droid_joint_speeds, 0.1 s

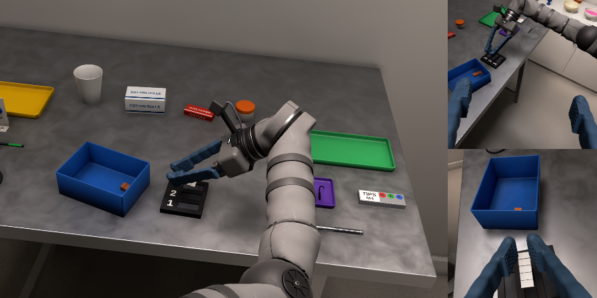R joints 59 49 -45 59 -100 107 -115, 629 -332 69, 9 78 -62, 99 -12 1, 13. L joints 84 30 -43 138 -126 95 11, 355 -44 358, 33 -77 -55, -92 -38 -1, 124. Camera -124 -422 773, 77 0 -64, 7 -99 8

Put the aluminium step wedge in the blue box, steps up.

[-0.33, -0.15, 0.45, 0.82, -0.27, -0.55, 1.27, 1.00, 0.00, -0.01, -0.01, -0.01, 0.00, 0.00, 0.00, 0.00]
